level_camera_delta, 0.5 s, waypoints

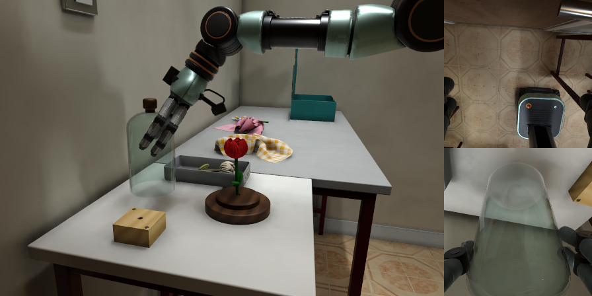R -127 146 589, -56 83 -6, 11 0 -99, 84, tips 0 -51 146, 12 49 146, -12 50 147. L -255 29 67, 0 100 0, 23 0 97, 126, tips 0 75 145, 12 -74 147, -12 -74 147. Camera 1073, 0 27 96, 100 -2 0

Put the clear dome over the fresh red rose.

R509381499500500500485t500522498i500483499m500483499 L500500500500500500500
